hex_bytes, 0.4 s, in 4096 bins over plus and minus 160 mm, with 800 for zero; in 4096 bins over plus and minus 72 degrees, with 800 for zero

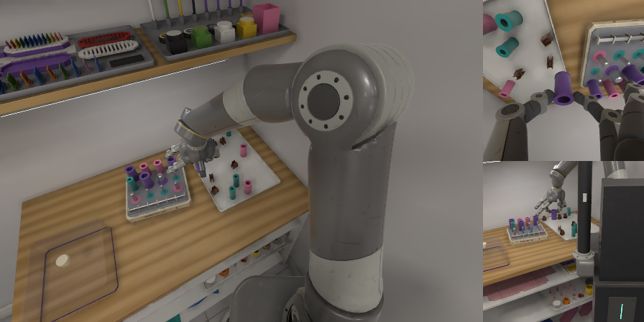R -159 618 545, -15 91 40, -97 -6 -23, 33, tips 0 -29 175, 30 111 168, 0 27 178, -30 111 168. Base. Camera 779, 0 75 66, 100 0 0

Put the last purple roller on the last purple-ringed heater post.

72DC8686D6C283254FE1D800800800800800800800800800800800800800800800
